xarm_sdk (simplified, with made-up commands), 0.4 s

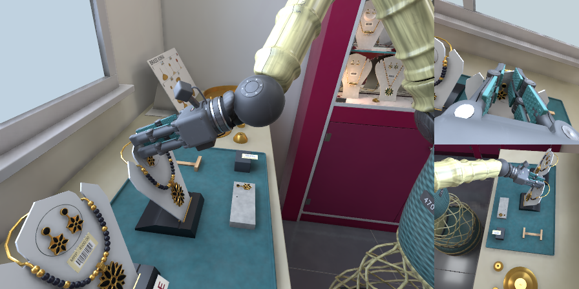R 807 50 220, 90 0 -44, 0 -100 0, 19. Base. Camera 624 441 457, 9 -86 -50, -99 -13 4
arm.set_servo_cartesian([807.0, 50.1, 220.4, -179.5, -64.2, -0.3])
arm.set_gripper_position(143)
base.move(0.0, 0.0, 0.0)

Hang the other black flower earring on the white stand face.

arm.set_servo_cartesian([800.3, 49.5, 224.3, -179.5, -63.9, -0.3])
arm.set_gripper_position(182)
